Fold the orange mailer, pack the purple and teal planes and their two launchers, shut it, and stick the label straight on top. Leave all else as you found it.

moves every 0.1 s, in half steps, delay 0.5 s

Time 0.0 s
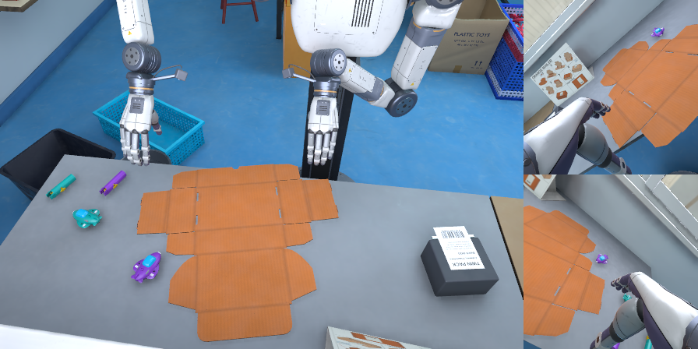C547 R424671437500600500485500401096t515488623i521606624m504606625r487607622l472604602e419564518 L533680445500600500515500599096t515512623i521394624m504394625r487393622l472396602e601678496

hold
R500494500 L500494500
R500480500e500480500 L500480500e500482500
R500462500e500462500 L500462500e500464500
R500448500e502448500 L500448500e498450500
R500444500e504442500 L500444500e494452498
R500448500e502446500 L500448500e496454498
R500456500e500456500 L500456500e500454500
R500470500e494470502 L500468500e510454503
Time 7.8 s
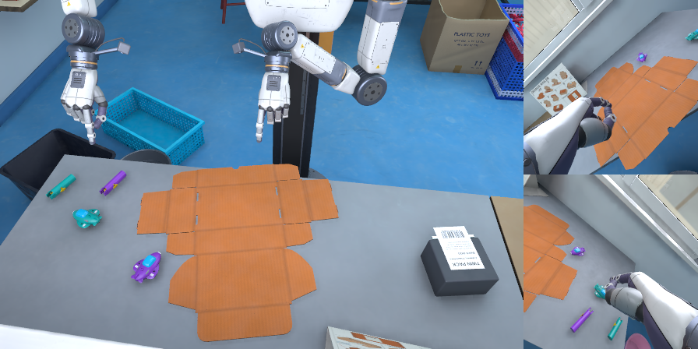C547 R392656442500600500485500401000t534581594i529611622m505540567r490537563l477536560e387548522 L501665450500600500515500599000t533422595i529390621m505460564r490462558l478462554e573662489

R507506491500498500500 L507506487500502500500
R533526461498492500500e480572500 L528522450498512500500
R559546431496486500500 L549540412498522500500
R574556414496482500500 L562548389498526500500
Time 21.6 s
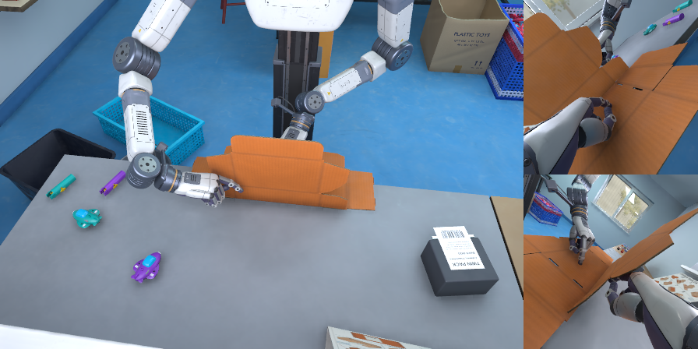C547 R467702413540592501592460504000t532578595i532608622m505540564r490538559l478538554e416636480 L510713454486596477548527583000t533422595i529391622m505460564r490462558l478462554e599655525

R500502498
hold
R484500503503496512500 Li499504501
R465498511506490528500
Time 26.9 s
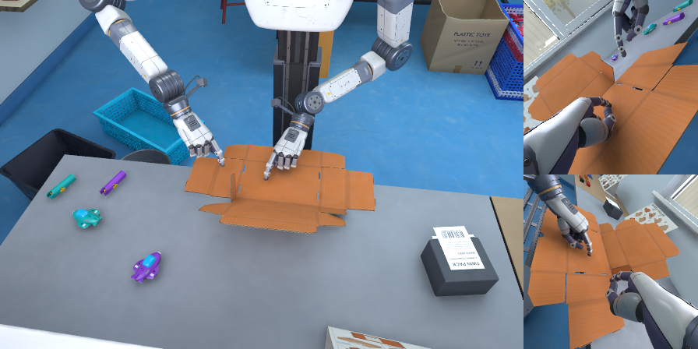C547 R455695453501600498567498426000t532578595i529610621m505540564r490538559l478538554e388609523 L510714453486596477548527584000t533422595i529390621m505460564r490462558l478462554e599655525

R518576557498520498500
R508578529497510492500
R504568506499502488500 Li498506502
R510562493499498484500i500499501
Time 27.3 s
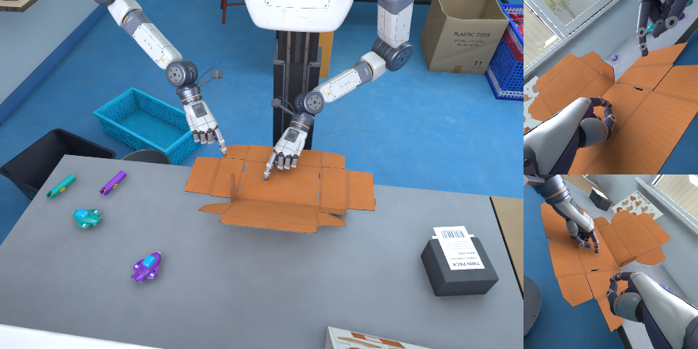C547 R458699471503600495548495412000t532578595i529610621m505540564r490538559l478538554e391609539 L510714453486596477548527584000t533422595i529391621m505460564r490462558l478462554e599656525

R517556489499498484500
R523548488499498484500i499499501
R523536490499498488500
R515520493 Li498505503
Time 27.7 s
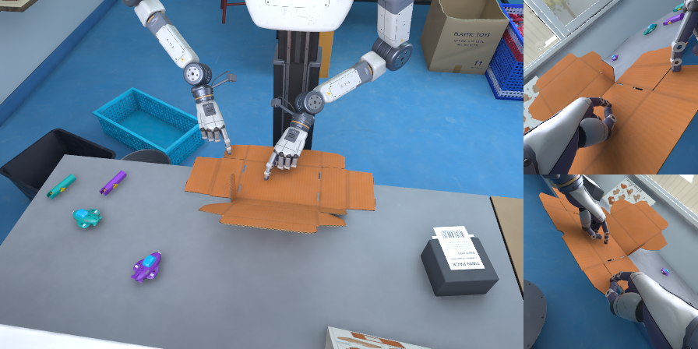C547 R462712483505600493533492406000t532578595i529610621m505540564r490538559l478538554e404618556 L510714453486596477548527584000t533422595i529390621m505460564r490462558l478462554e599656525

R502502498500500500500
R484480503501502508500i501500500
R474458504501498514500 Li499504502
R470428498502490520500i501501499 Li499505502
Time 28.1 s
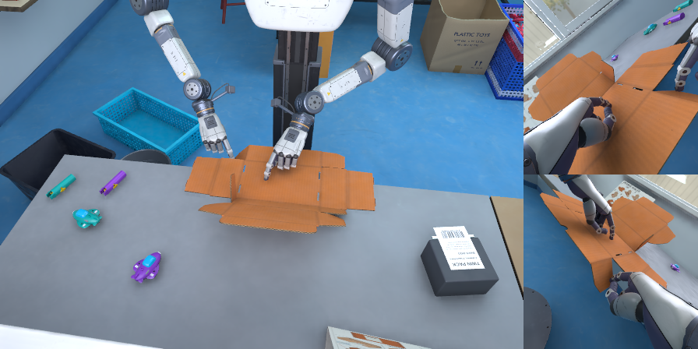C547 R465723482515598492533487407000t532578595i529610622m505540564r490538559l478538554e410626557 L510714453486596477548527584000t533422595i529391621m505460564r490462558l478462554e599656525

R476412478502476524500 Li499504501
R492416452500458524500 Li499505501
R507436431498444520500e428462375 Li499504501
R516458425497438516500e455484387
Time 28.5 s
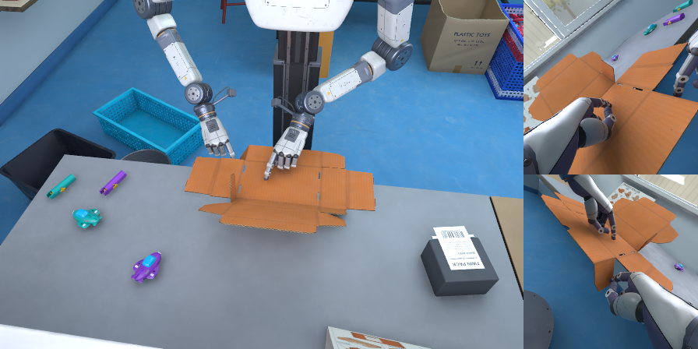C547 R466724481516598491533486407000t532578595i528609622m505540564r490538559l478538554e411627557 L510713453486596477548527583000t533422595i529390622m505460564r490462558l478462554e599655525

R528470426497438512500e476502400 Li498505501
R544482420495436512500e497526402
R560492415493436511500e515548403
R571502410493434509500e528558392 Li498506502
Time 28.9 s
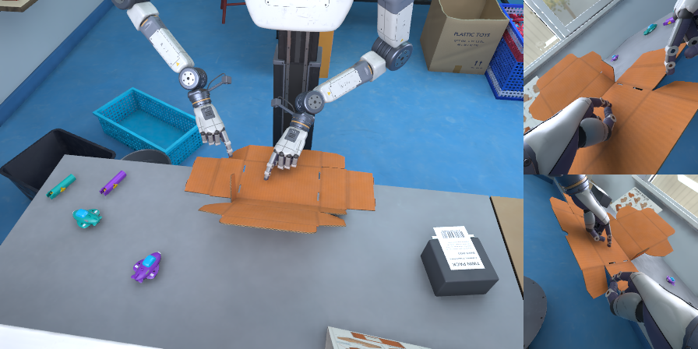C547 R462709478503600492548492413000t532578595i529610621m505540564r490538559l478538554e396615545 L510714453486596477548527584000t533422595i529390622m505460564r490462558l478462554e599655525

R573506410492440507500e535552383 Li498507502
R569512406494452504500 Li498507503
R561520407496464502500 Li498508503
R545526426500478502500
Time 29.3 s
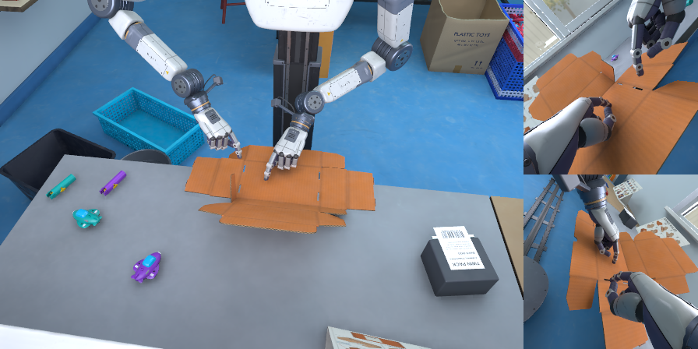C547 R466702464496599490579497439000t532578595i529610621m505540564r490538559l478538554e391615525 L510714453486596477548527584000t533422595i529390621m505460564r490462558l478462554e599656525

R532526449500488500500i500503499 Li500506502
R516528477500496500500i501503499
R503526492i500501500
R500518498
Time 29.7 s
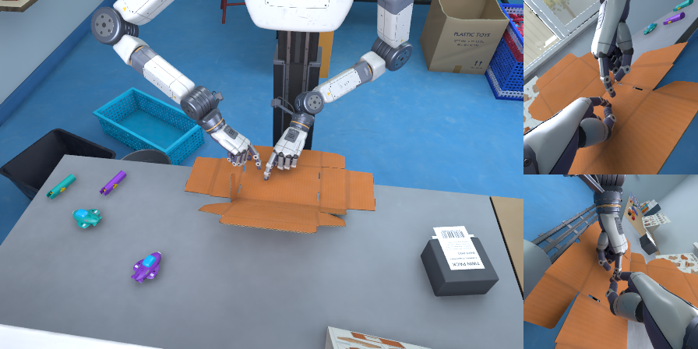C547 R480703446496599483597499474000t532578595i529610621m505540564r490538559l478538554e397626504 L510714453486596477548527584000t533422595i529390621m505460564r490462558l478462554e599656525

R496516500
R498514500500500504500
Li501507503
hold
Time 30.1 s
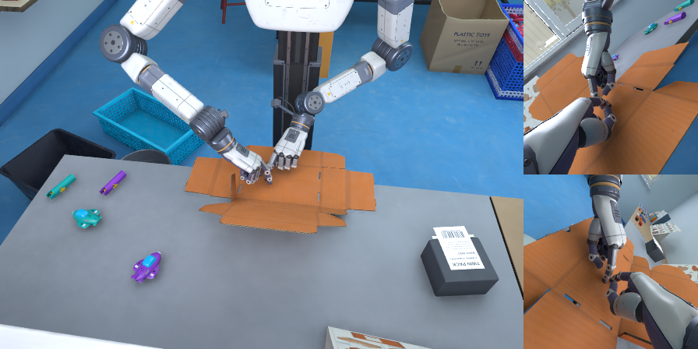C547 R487708435497598483599500485000t532578595i529609621m505540564r490538559l478538554e404630492 L510714453486596477547527584000t533422595i528390621m505460564r490462558l478462554e599656525

R498512500 L515494509506502496500
Ri501499501 L538464521508504493500i501507503
L565446535510506493500
Ri501498501 L588450547512506493500i500499499e601454506
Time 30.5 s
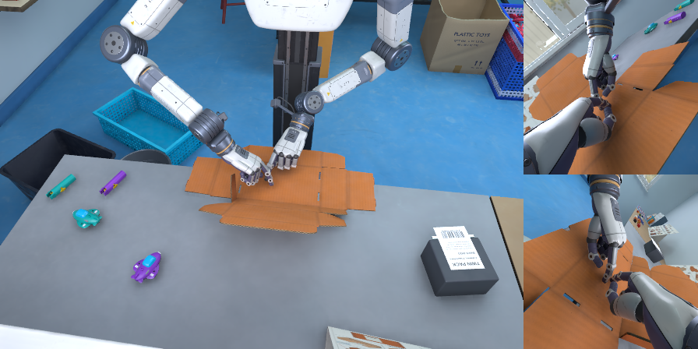C547 R487709435500598482599497485000t532578595i528611621m505540564r490538559l478538554e404630492 L510714453486596477547527584000t533422595i528390621m505460564r490462558l478462554e599656525

Ri501499500 L604468552513508491500i500495498
Ri501498500 L610480548513508491500i500494498
L613488534512506493500
L616494517508506495500i500499499
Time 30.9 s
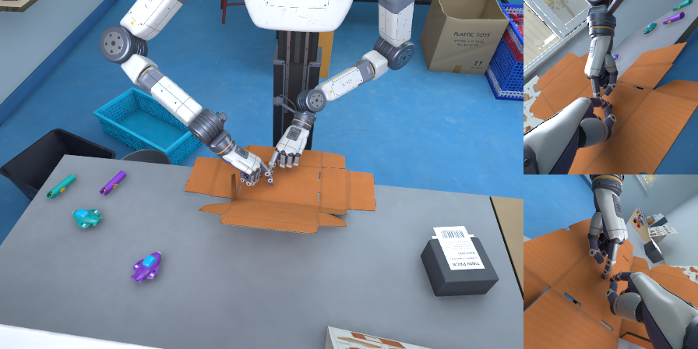C547 R487709435500598482599497486000t532578595i529611621m505540564r490538559l478538554e404630492 L513711455487597479549525584000t533422595i529394623m505460564r490462558l478462554e603654525

Ri500498501 L623500505508506495500e606410468
L622502499506506496500e597406460
Ri500497502 L614516497506504496500
L592542499506504496500
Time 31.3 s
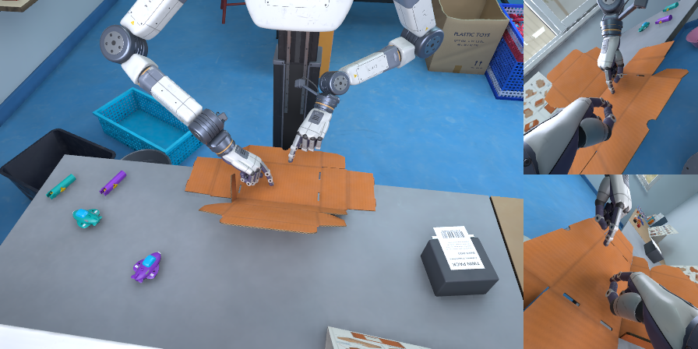C547 R487709435500598482599497486000t532578595i529611621m505540564r490538559l478538554e404630492 L532704465491599486554516583000t533422595i529392622m505460564r490462558l478462554e623644526

L560562499504502500500
L532568498503502508500
Ri501499500 L504564498503502514500
L490560495503502516500
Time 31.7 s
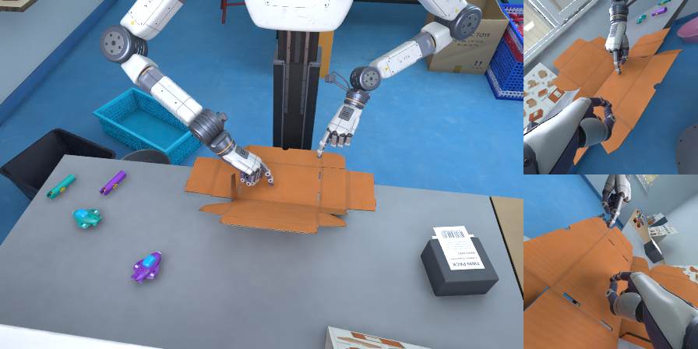C547 R487709435500598482599497486000t532578595i529611621m505540564r490538559l478538554e404630492 L554703467494599492557510581000t533422595i529391621m505460564r490462558l478462554e643627522

L480556496503502516500
Ri501497501 L474548496503500514500
L476534498503500510500
L486516499
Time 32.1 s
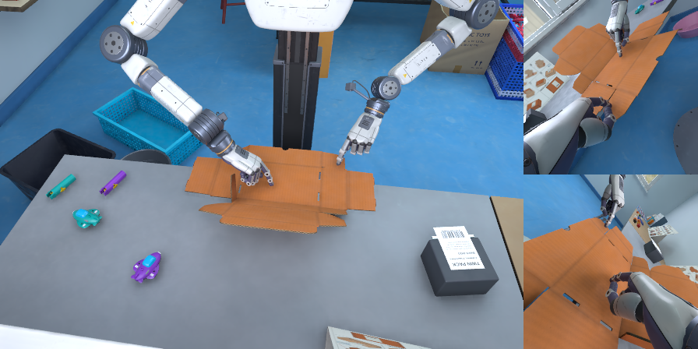C547 R487709435500598482599497486000t532578595i529610622m505540564r490538559l478538554e404630492 L568713467493600494559509580000t533422595i529390621m505460564r490462558l478462554e648621521

L504496500500500498500
L518478501499500492500
Ri500497501 L530466520495500492500
L536466551492502497500
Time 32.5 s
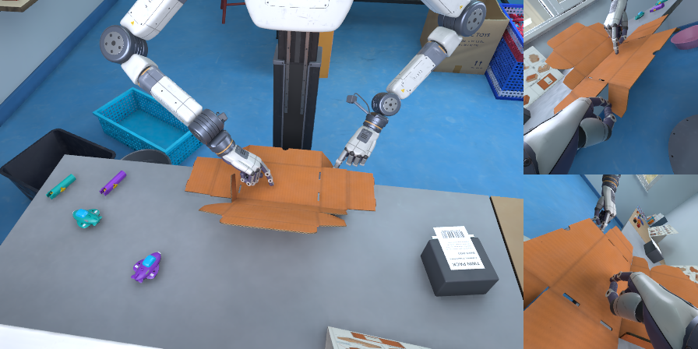C547 R487709435500598482599497486000t532578595i529610621m505540564r490538559l478538554e404630492 L564723467483598496559514580000t533422595i529390621m505460564r490462558l478462554e642628523

L522478583486506501500
Ri500497501 L497490592478510504500
L466504585474512506500
L437516567474514506500
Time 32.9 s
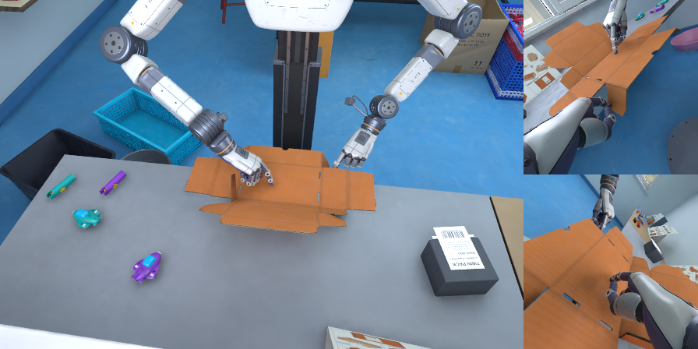C547 R487709435500598482599497486000t532578595i529610621m505540564r490538559l478538554e404630492 L564724467483598496559513580000t533422595i529390621m505460564r490462558l478462554e641629523

L417522540479516508500e375528570
L405524517483518511500e410542525
R498512500 L402522501489518513500e439548495
L403522489491516511500
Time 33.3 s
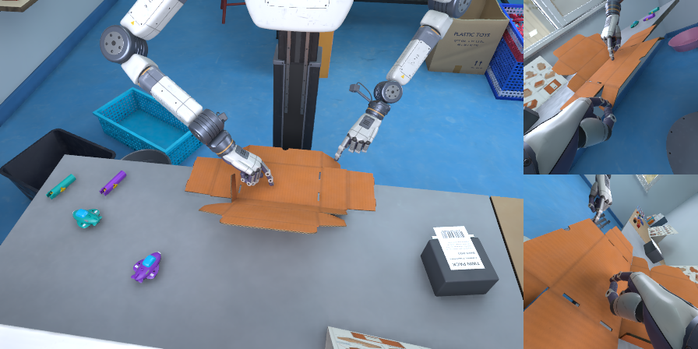C547 R487709435500598482599497486000t532578595i529610621m505540564r490538559l478538554e404630492 L568718479482598488561520576000t533422595i529391621m505460564r490462558l478462554e635621544

L414512471493512509500
Ri500496502 L430496447
L456476447
L479460467
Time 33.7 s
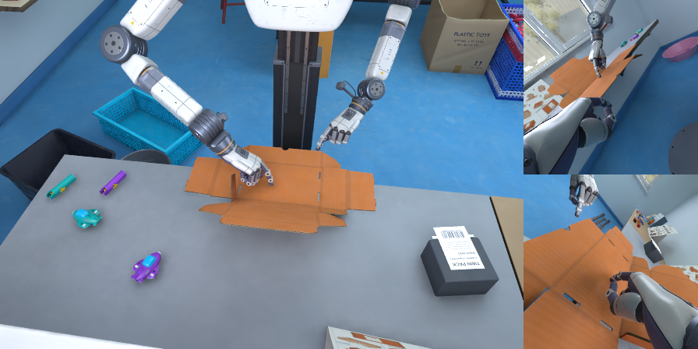C547 R487709435500598482599497486000t532578595i529610621m505540564r490538559l478538554e404630492 L553722488476594475567535566000t533422595i529391621m505460564r490462558l478462554e611625561

L493452488502500498500
L495446492504500498500i499497499
Ri502495502 L495446484504500498500
L494444476504498498500i499494498
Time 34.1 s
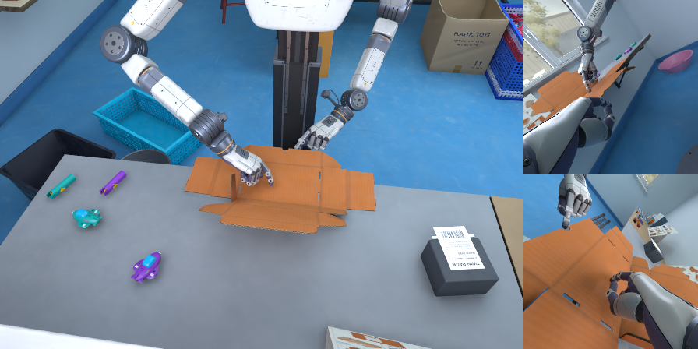C547 R487709435500598482599497486000t532578595i529610621m505540564r490538559l478538554e404630492 L536724483468591473570542558000t533422595i529391621m505460564r490462558l478462554e605635556

L492446469504496496500
Ri503496501 L489452467508494493500i499492497
Ri503495501 L489458465509494489500i499492497e546516394
Ri503496501 L489464465511492487500i500491497e529518406
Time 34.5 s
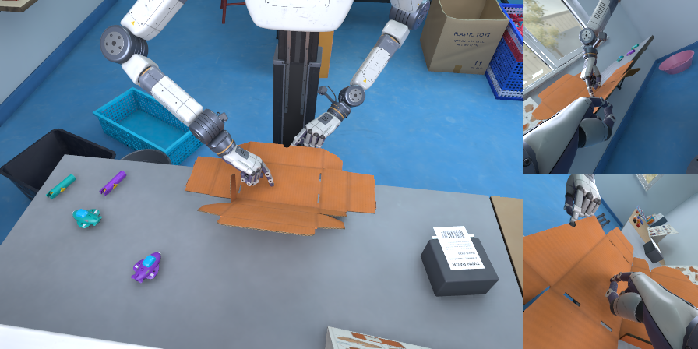C547 R487709435500598482599497485000t532578595i527611621m505540564r490538559l478538554e405630492 L533716479469592474571540558000t533422595i529395623m505460564r490462558l478462554e616635549

Ri503495501 L489470463511492487500i499491497e510522421
Ri503495502 L487478461513492489500i499492497e495526438
L485484459513492489500e486528447
Ri504494502 L485488457513492489500i499492496
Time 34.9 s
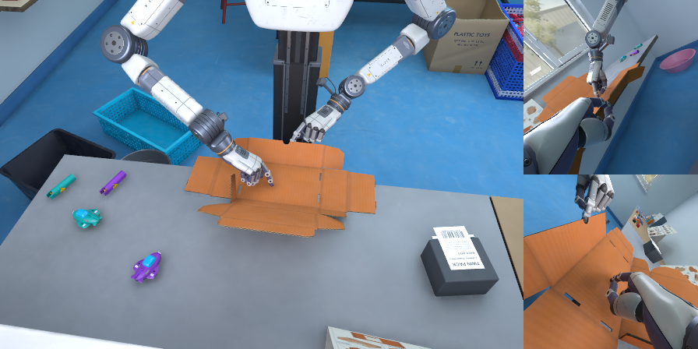C547 R487709435500598482599497485000t532578595i528610622m505540564r490538559l478538554e404630492 L532706475473593476571536560000t533422595i529395623m505460564r490462558l478462554e630636533

L487494457511492487500
L487500457511492487500
L487506459511494489500i499494497
L489512461511496491500
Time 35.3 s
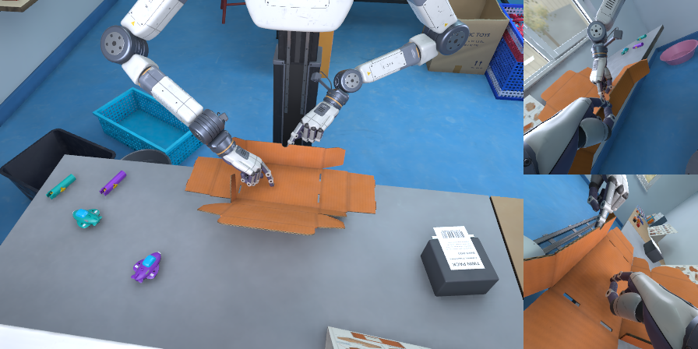C547 R487709435500598482599497485000t532578595i528611621m505540564r490538559l478538554e405631492 L530701469482597482571526566000t533422595i529390622m505460564r490462558l478462554e633639517

L493516464509498491500
L496518468509498491500
L496520472508498493500
L496518478508498493500i499496498
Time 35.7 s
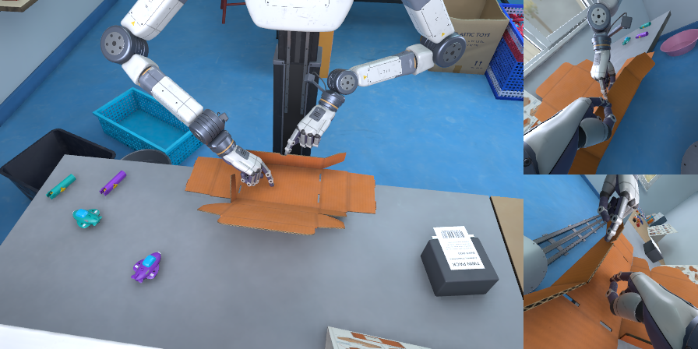C547 R487709435500598482599497485000t532578595i529610621m505540564r490538559l478538554e405631492 L528700462490599489569515571000t533422595i529389621m505460564r490462558l478462554e629644509

Ri503493502 L497518482506498494500i499496499
L499522484506498494500i499496499
L499522486i498496499
hold
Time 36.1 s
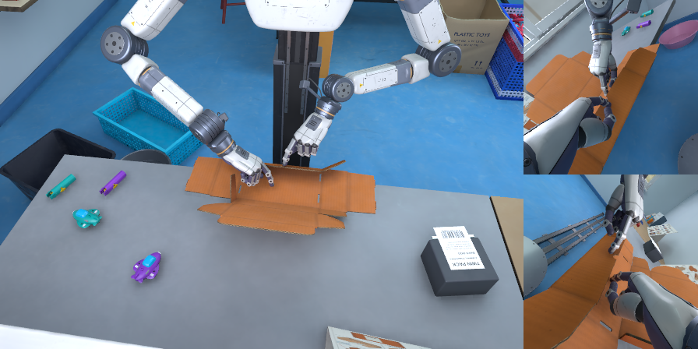C547 R487709435500598482599497485000t532578595i529610621m505540564r490538559l478538554e405631492 L527702457496600495569506572000t533422595i529387620m505460564r490462558l478462554e625648502

Ri504494502 Li498496499
hold
hold
hold
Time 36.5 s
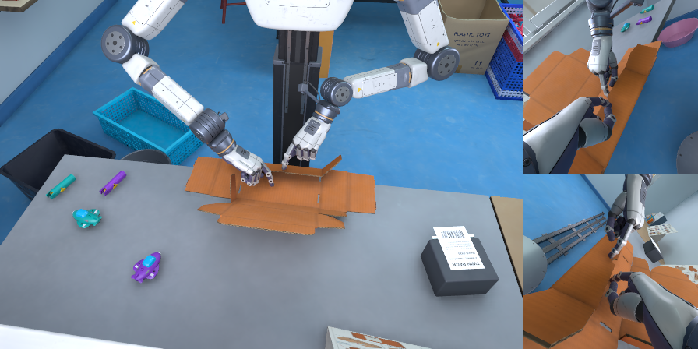C547 R488709435500598482599498485000t532578595i528610621m505540564r490538559l478538554e405631492 L526703455497600498569504572000t533422595i529390621m505460564r490462558l478462554e623649499

hold
hold
hold
Li498495498
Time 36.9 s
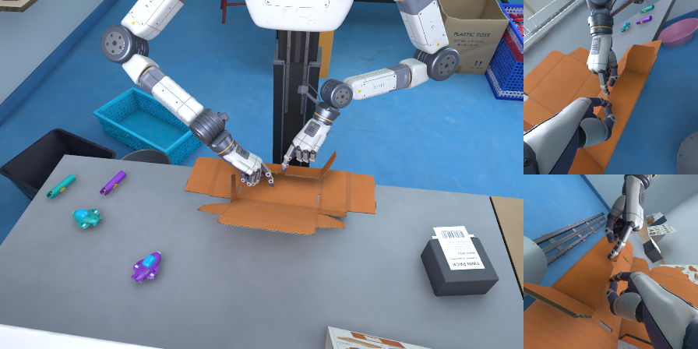C547 R488709435500598482599497485000t532578595i528610621m505540564r490538559l478538554e405631492 L526704454497600498569504572000t533422595i529390621m505460564r490462558l478462554e623649499

hold
hold
hold
hold
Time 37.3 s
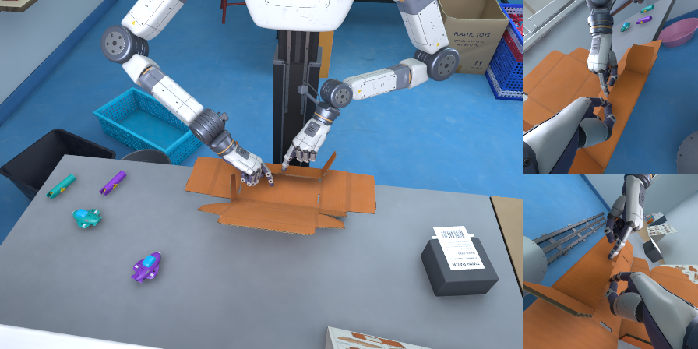C547 R488709435500598482599497485000t532578595i529610621m505540564r490538559l478538554e405631492 L526704454497600498569504572000t533422595i529390621m505460564r490462558l478462554e623649499

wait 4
Ri504493502 Li498495497
hold
Li497496498
Li497497499
hold
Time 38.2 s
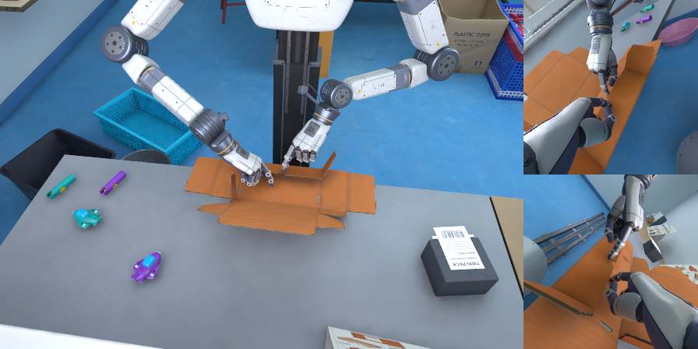C547 R487709435500598482599497485000t532578595i529610621m505540564r490538559l478538554e405631492 L526704454497600498569504572000t533422595i529389621m505460564r490462558l478462554e623649499

hold
Li497498499
hold
Li497498500
hold
Li497498500
hold
Li498498499
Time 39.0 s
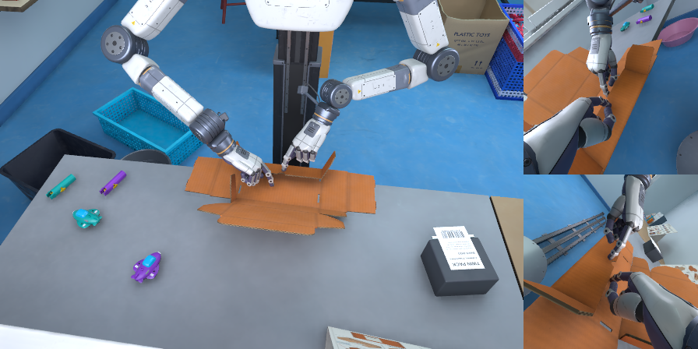C547 R488709435500598482599497484000t532578595i529610621m505540564r490538559l478538554e405631492 L526704454497600498569503572000t533422595i529389620m505460564r490462558l478462554e623649499

hold
Ri504493503
hold
Li498498500
hold
Ri504492502
hold
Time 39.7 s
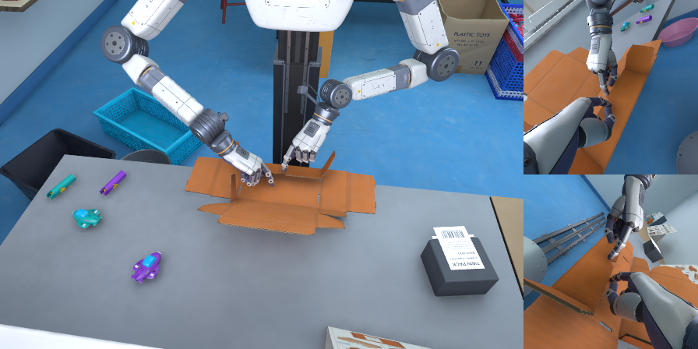C547 R488709435500598482599497485000t532578595i529610621m505540564r490538559l478538554e405631492 L526704454497600498569503572000t533422595i529390621m505460564r490462558l478462554e623649499

hold
Ri504495501
hold
Ri504494501
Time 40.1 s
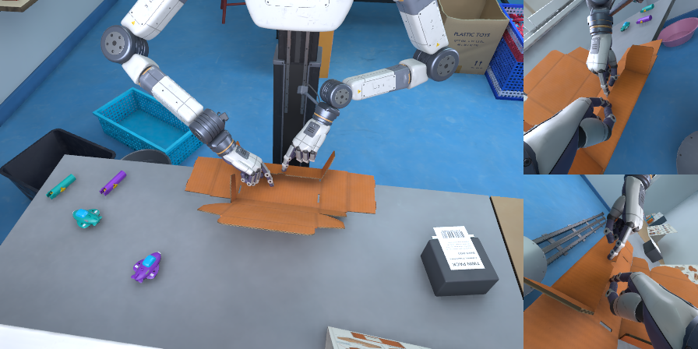C547 R488709435500598482599497484000t532578595i529610622m505540564r490538559l478538554e405631492 L526704454497600498569503572000t533422595i529390622m505460564r490462558l478462554e623649499

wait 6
Ri504493503 Li497498499
hold
hold
hold
Ri504494502
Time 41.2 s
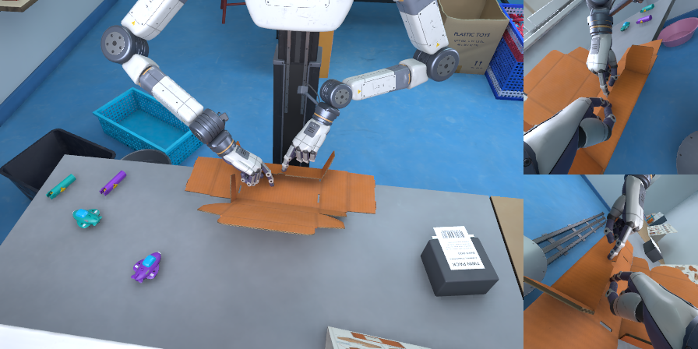C547 R487709435500598482599497484000t532578595i529610621m505540564r490538559l478538554e405631492 L526704454497600498569503572000t533422595i529390622m505460564r490462558l478462554e623649499

Li498498499
hold
Ri503494501
hold
Ri504495501 Li498499500
Ri503494502 L504502500500498496500
L505492508498498500500
Ri503493502 L505486518494498504500
L506482524492498507500
